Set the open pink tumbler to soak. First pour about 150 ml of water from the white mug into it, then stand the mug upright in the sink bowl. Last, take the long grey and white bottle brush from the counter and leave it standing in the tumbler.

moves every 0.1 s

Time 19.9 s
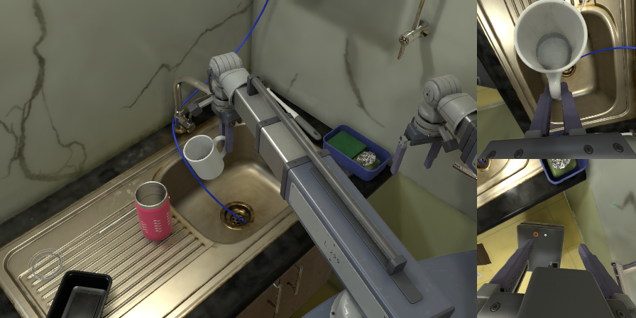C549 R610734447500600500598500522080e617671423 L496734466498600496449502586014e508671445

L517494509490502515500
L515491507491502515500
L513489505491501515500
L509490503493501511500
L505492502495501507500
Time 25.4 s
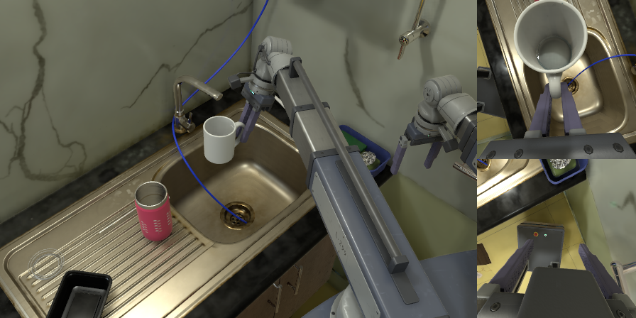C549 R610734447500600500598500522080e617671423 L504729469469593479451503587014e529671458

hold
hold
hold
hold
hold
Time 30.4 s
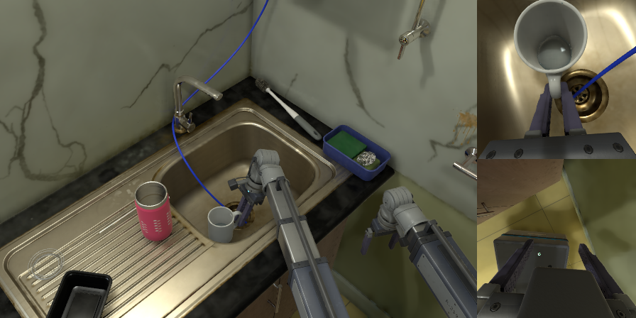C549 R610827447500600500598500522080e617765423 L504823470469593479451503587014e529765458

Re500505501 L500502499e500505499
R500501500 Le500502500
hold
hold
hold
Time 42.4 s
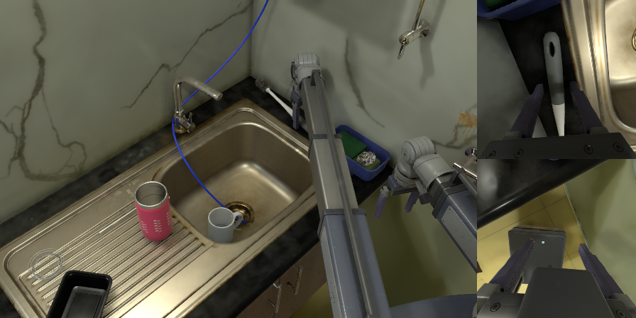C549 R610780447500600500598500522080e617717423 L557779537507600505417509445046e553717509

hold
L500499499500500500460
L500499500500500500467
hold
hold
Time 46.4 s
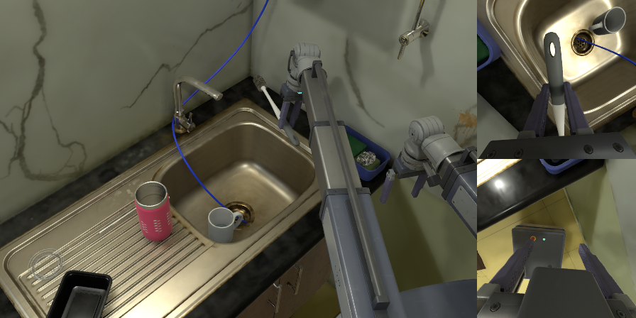C549 R610763447500600500598500522080e617700424 L538762513483598489406481471024e550700495

L475489467490512512500
L476487469489511512500
L477485470489510513500
L478483471489510513500
L479481472489509513500
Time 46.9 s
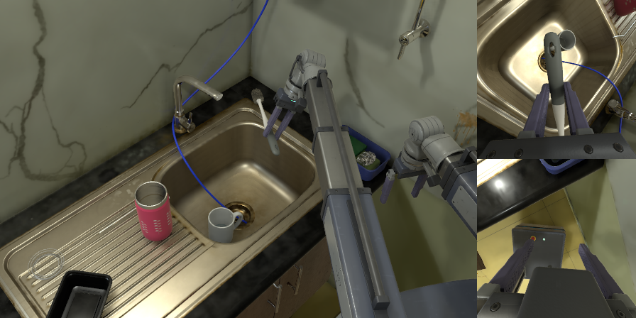C549 R610763447500600500598500522080e617700424 L525756497458588477410456497024e552700486

L480480473489509513500
L480478474489509513500
L481476475488508513500
L481474476488507513500
L482472477487507513500
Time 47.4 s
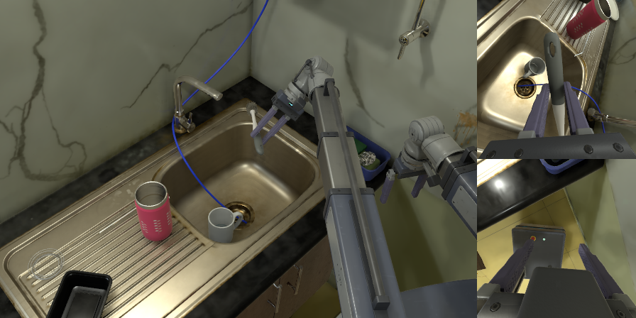C549 R610763447500600500598500522080e617700424 L514744483436570468424439521024e555700478

L482470478487507513500
L483469479487507513500
L483468479487506513500
L484466479487506513500
L484466480486505512500
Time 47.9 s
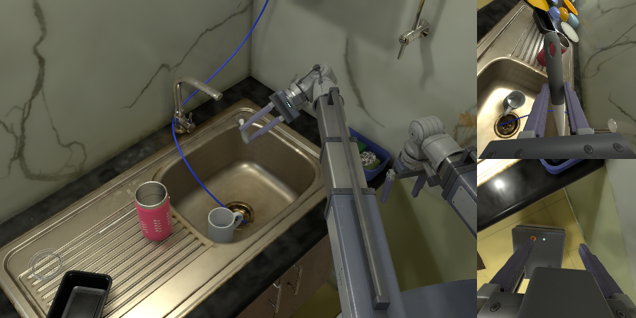C549 R610763447500600500598500522080e617700424 L505728472418544464443431545024e557700470

L484465480486505512500
L484464481486505512500
L484464482486505512500
L484464482485505512500
L485464482485504511500
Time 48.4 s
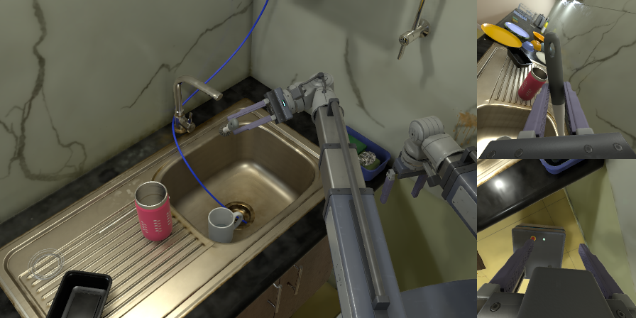C549 R610763447500600500598500522080e617700424 L497710462408516464463436567024e555700460

L484464482484504511500
L484466483484503510500
L484467483484503510500
L483468484483503509500
L482470483483503508500
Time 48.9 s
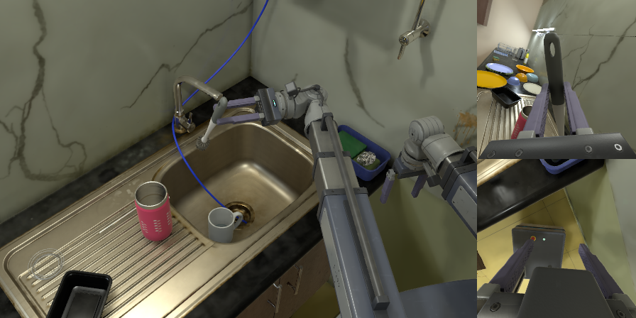C549 R610763447500600500598500522080e617700424 L488693453406488469477454586024e549700448

L482472483483503508500
L481474483482502507500
L480478482482501506500
L478481482482501504500
L478485483483501503500
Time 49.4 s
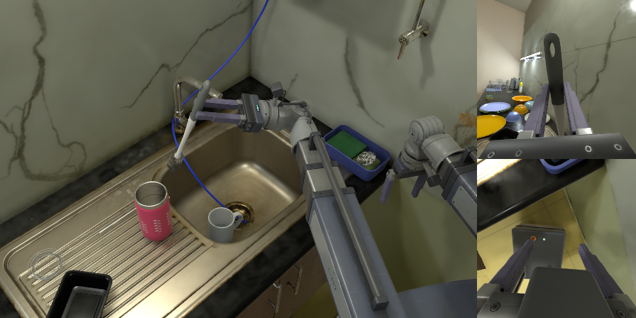C549 R610763447500600500598500522080e617700424 L477681444407469479484482597024e539700433

L480489484485501502500
L485493488488500501500
L490496492492500500500
L495498497
hold
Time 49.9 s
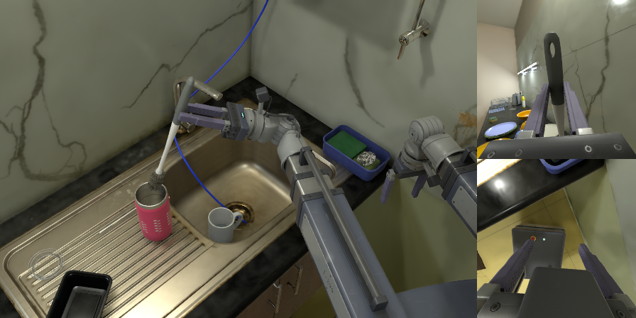C549 R610763447500600500598500522080e617700424 L470678439408464486485500599024e534700423

hold
hold
hold
hold
L501499501
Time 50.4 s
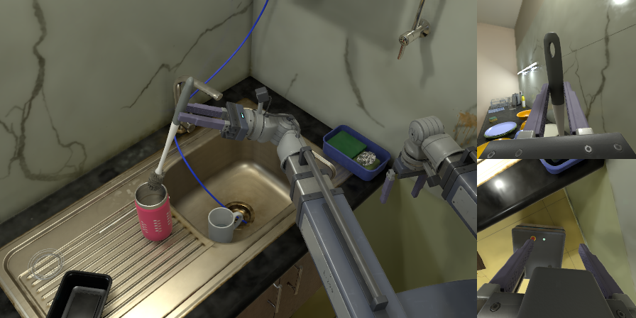C549 R610763447500600500598500522080e617700424 L470678439408464486485500599024e534700423

hold
hold
hold
hold
hold
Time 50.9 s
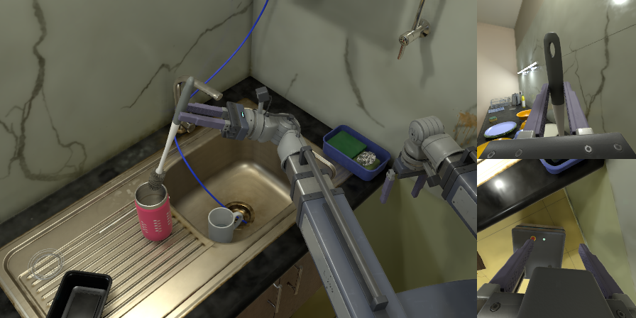C549 R610763447500600500598500522080e617700424 L470678439408464486485500599024e534700424

hold
hold
hold
L495503499500500498500
L487508497500500496500
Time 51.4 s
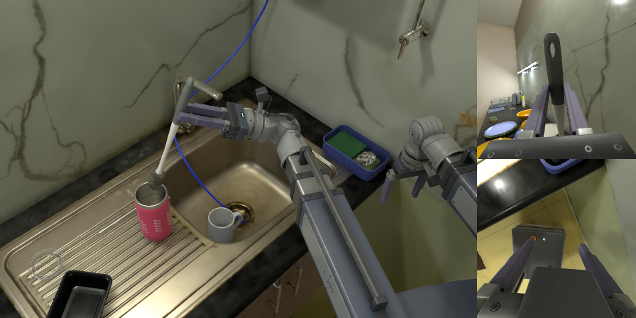C549 R610763447500600500598500522080e617700424 L469679439407465486485500599024e533700424

L476516496501500492500
L468524495502500488500
L463531494503500485500
L462535493503500483500
L463537494503500482500
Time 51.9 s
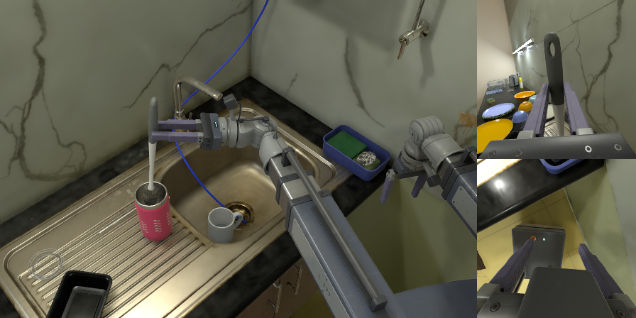C549 R610763447500600500598500522080e617700424 L452692436402486485485500599024e523700422

L465539494503500482500
L467540494503500481500
L471539495503500482500
L477534496502500484500
L483529497502500486500
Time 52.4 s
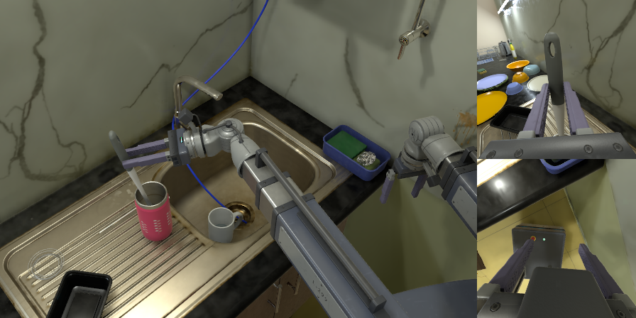C549 R610763447500600500598500522080e617700424 L436712434403519485485500599024e508700421

L490521498502500490500
L494514499501500493500
hold
L500501500500500499500
hold
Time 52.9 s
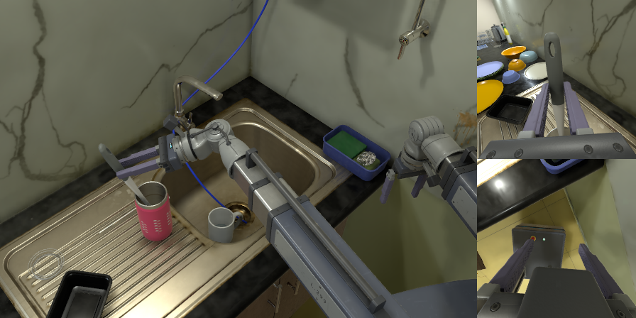C549 R610763447500600500598500522080e617700424 L433719433406529485485500599024e504700421

hold
hold
L500499499500500500526
hold
L500499500
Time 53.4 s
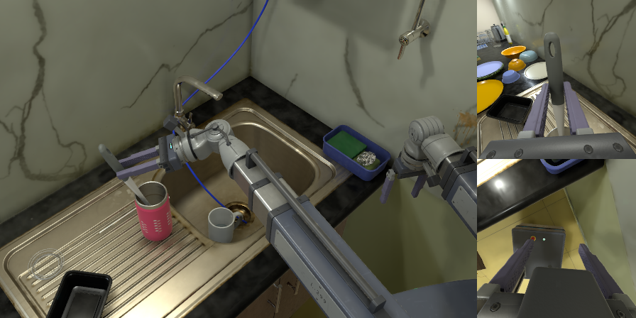C549 R610763447500600500598500522080e617700424 L433719433406530485485500599028e504700421

hold
hold
hold
L501499500
L505499500
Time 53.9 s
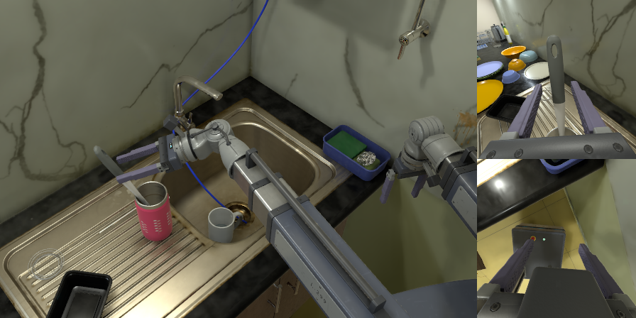C549 R610763447500600500598500522080e617700424 L433719433406530485485500599050e504700421

L510499501
L520499503
L530499505
L535499506
L534499506
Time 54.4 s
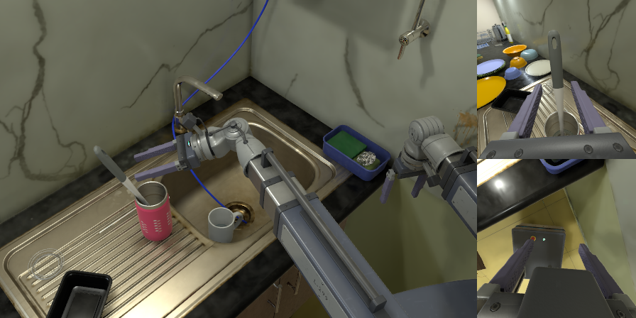C549 R610763447500600500598500522080e617700424 L444719435406529485485500599050e514700422

L526499504
L516499502
L507499501
hold
hold
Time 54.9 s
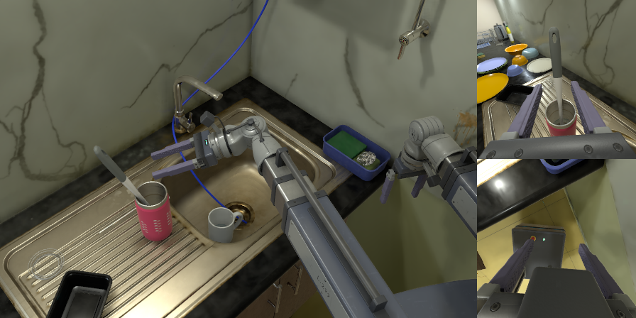C549 R610763447500600500598500522080e617700423 L452719436406529485485500599050e521700422

hold
hold
hold
L501499500
hold
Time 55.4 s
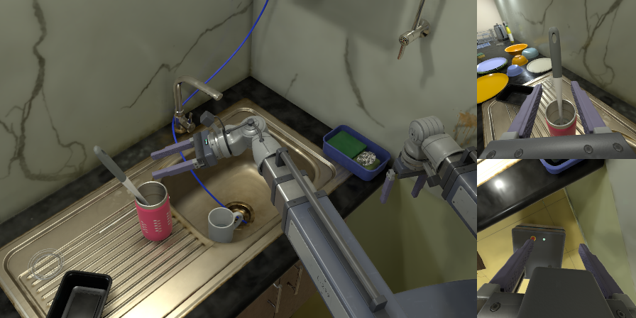C549 R610763447500600500598500522080e617700424 L452719436406529485485500599050e521700422

hold
hold
hold
hold
hold
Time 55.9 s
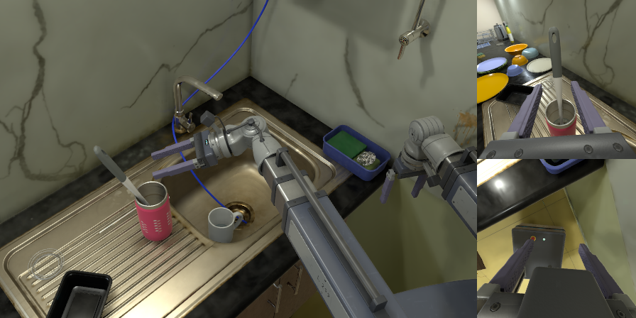C549 R610763447500600500598500522080e617700424 L452719436406529485485500599050e521700422

hold
hold
hold
hold
hold
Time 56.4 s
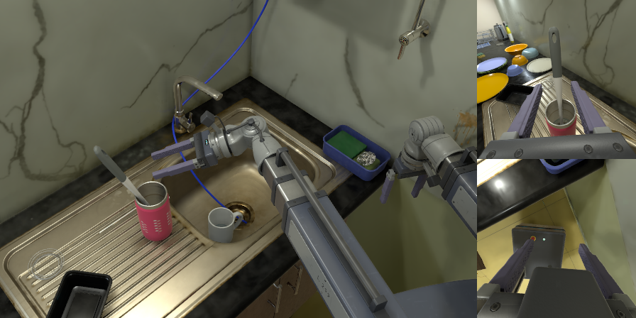C549 R610763447500600500598500522080e617700424 L452719436406529485485500599050e521700422

done
